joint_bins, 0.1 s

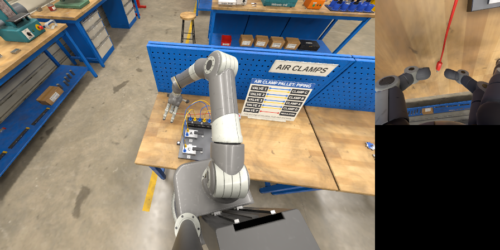R joints 13 61 29 86 -34 43 -141, 680 127 49, 3 19 -98, -87 48 7, 27, tips 0 -26 158, 30 123 158, 0 24 160, -30 124 157. Torso joints 880. Base. Camera 7 144 894, 51 -10 -85, -19 -98 0

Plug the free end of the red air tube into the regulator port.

127 128 128 129 127 125 128 45 128 128 128 128 128 128 128 128 128 128 128 128 128 128 128 128
